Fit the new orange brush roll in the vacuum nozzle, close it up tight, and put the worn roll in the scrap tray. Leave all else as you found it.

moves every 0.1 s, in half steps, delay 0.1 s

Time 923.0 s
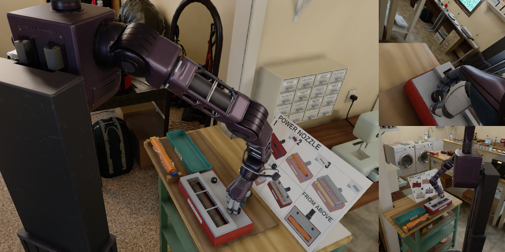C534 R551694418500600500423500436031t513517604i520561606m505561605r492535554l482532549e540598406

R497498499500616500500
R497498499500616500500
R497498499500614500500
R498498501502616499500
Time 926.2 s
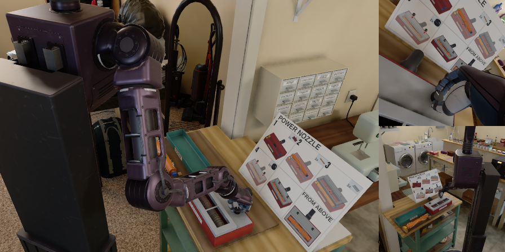C534 R550694418500600500597500524017t513524604i520553605m505554604r492534555l482532549e484622369

R500498506502414499500t504531485i496483493m499485493r500500498l501500498
R498498507502394499500i496483494r500500498
R498498507500388500500t505528488i498485495m499487495r500500498l500500498
R498500505500388500500t504525490i499487496m500489496r500500498l500500498
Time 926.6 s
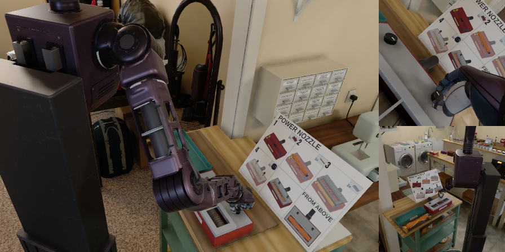C534 R550694418501600500572499569016t512524604i519553605m505553604r492534552l483533547e504608360

R500500504500390500500t504521493i499490497m500492497r500500498e655412587
R500498504500388500500t503515496i499495498m500496498r500500498l500501498
R501496502498388501500t503512497i499497499m500498499r500500498e570478591
R501496502496384501500t502509498i499498499m500500501r500501498
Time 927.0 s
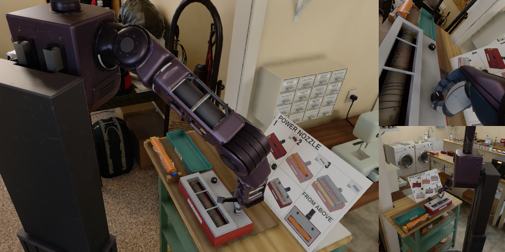C534 R550695418501600501506499600017t512522604i520551605m505552604r492534550l482533545e533591373

R498498501496384501500t500510498i499496499l500501499
R499498503498384501500t500516496i499492498m500496499
R499500503498384501500t500522493i498488496m499492496r499501499
R499500503498384501500t500520493l500501500
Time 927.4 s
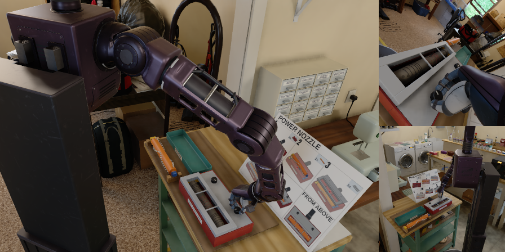C534 R550694418500600501434500575018t514524604i520554606m505553606r492535548l482534543e539593387

R497500503498384501500t499516495i498489497m500493497
R497498503497384499500t500514495
R497498503499384498500i499490497m501494498
R499500503499382498500t500513496i499492497m500495498
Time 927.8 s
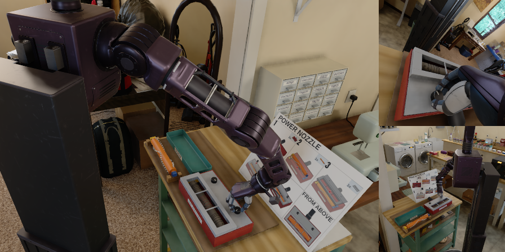C534 R550694418499600500400499508017t513524604i520554606m505553605r491536547l482535543e540598399

R499498503500384500500t500512497
R499498503500386500500
R499498503500386500500t501515495i499490497m500493497
R499498503499392498500t501516495
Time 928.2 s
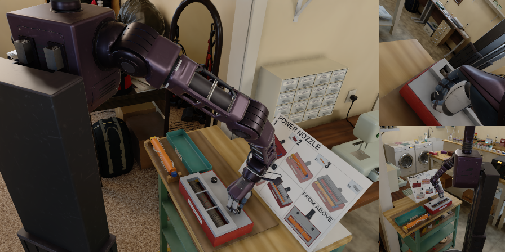C534 R550694418499600500425500434017t513524604i520554605m505554605r491536547l482535543e541597407

R499500503499406498500
R499500503500432500500t501517495i498490497
R499500503500464500500
hold
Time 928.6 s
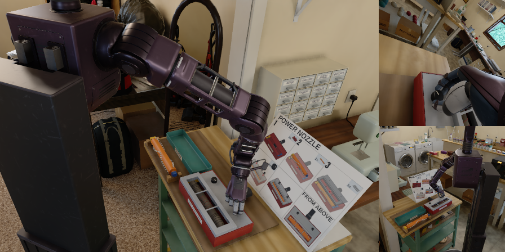C534 R550694418500600500480500402017t512524604i521553605m505554605r491536547l482535543e542595408

Rt502515495
Rt503514495i498491497
Rt502511497i498493498m500494498
Rt501504499i499497499m500498499
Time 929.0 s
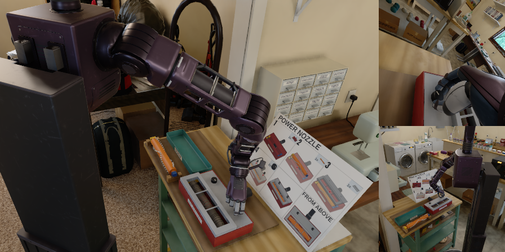C534 R550694418500600500485500401017t512525604i521553605m505554605r491536547l482535543e542595408

Rt500499500i500501500m500501500
Rt500497500i501503500m500503500
Rt500495500i500505500m500505500
Rt500486500i500515499m500515499r500499503l500500502
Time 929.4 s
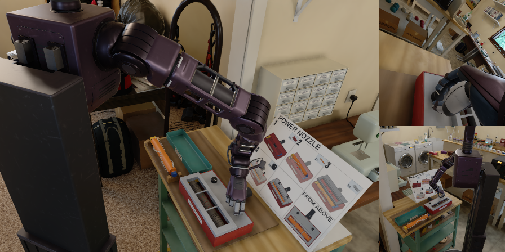C534 R550694418500600500484500401021t512523604i521556606m505556605r491536547l482535543e542595408

R498496501500502500500t501488501i499513500m500513500l500498504
R495474504500514500500t501492500i499508500m500508500r501498504l500499503
R493450509500534500500r500499505l501498504
R490456519500566500500m500499500l501499503
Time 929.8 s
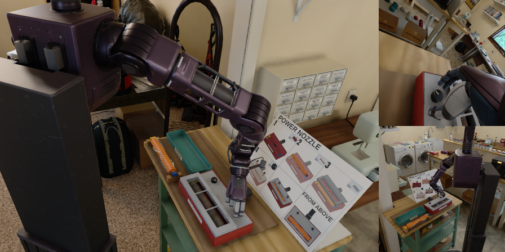C534 R550693418500600500481500402046t512511605i520569605m505569605r491534550l481534546e543594408

R487480527500596500500
R483496533500614500500r500500502l500500502
R482500535500618500500
R482500535500618500500
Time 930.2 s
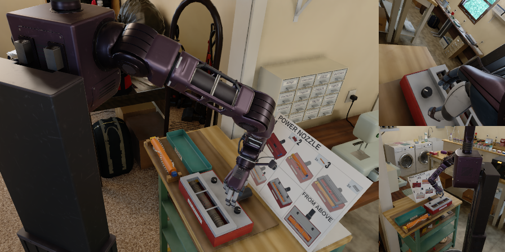C534 R548687423500600500431500428046t513510604i520569606m505569605r491534555l482533549e544592406

R483500534500618500500
R483500533502620499500
R483500533502618499500
R483500533502618499500
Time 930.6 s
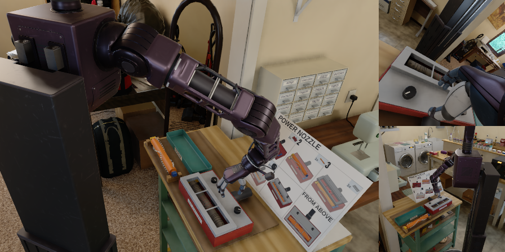C534 R545687430500600499400500500046t513510604i520569606m505569605r491533555l482533550e543592401

R483498533501618502500
R483498533503618501500
R482500535502618499500
R480500536502618499500
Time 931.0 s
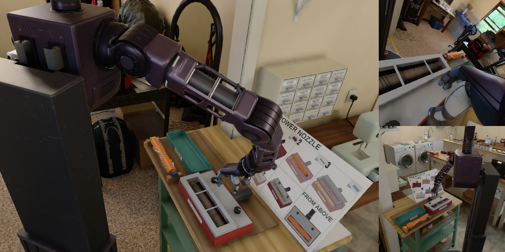C534 R542687436499600500431500572046t513510604i520569606m505569605r491533555l482533550e543588391

R480500536500618500500
R478502532498618501500
R480502531497618499500
R482500531499620498500
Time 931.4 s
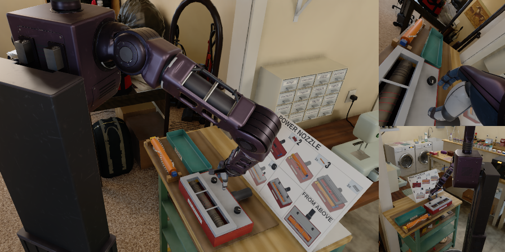C534 R539687444499600500504500600046t513510604i520569606m505569605r491533555l482533550e538590381

R485498532501618497500e401604472
R483498533501618497500e392614504
R482500535499618498500e387616536
R482504531499602498500e399600555
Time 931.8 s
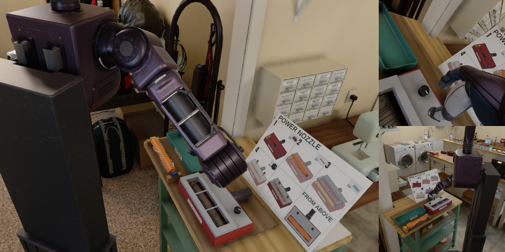C534 R536688449499600501575500566046t513510604i520569606m505569605r491533555l482533550e520609375

R484506526499580498500
R491504516499548496500
hold
hold
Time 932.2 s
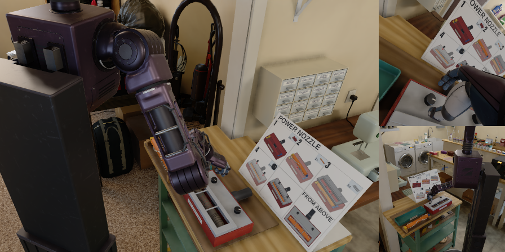C534 R533689454499600501599501516046t513510604i520569606m505569605r491533555l482533550e504624384

hold
hold
hold
hold
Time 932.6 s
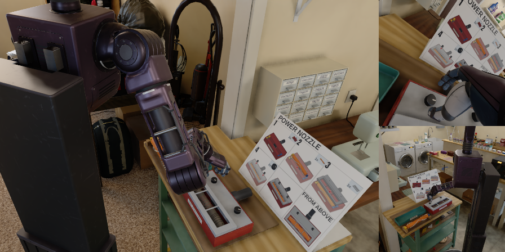C534 R534688454500600500599500515046t513510604i520569606m505569605r491533555l482533550e504625385

R498502501
R498502501
hold
hold
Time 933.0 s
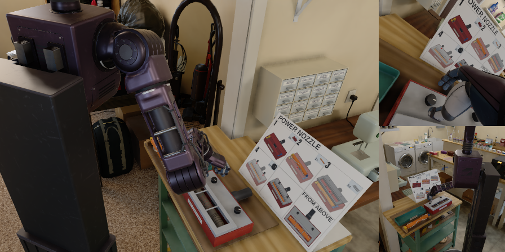C534 R533689454500600500599500515046t513510604i520569606m505569605r491533555l482533550e504625385

R498510501t500511500i500489500m500489500
R498522501t500512500i500488500m500488500
R498528501t500512500i500488500m500488500
R498526501t500506500m500495500
R498520501i500496500m500496500
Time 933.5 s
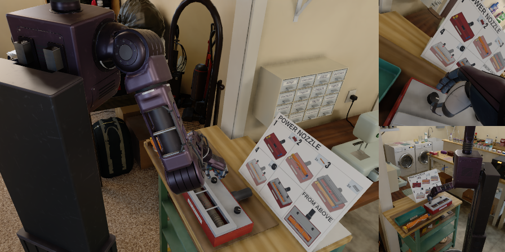C534 R533692454500600500599500515024t513521604i520557606m505557605r491533555l482533550e503626386

R499512503t500503500
R498506501t501507498i499494498m500496498r500500499l501500499
Rt501510497i499493498m500495498r500501498l501500498
R498502501500496500500t501511497i499493498m500494498r500500498
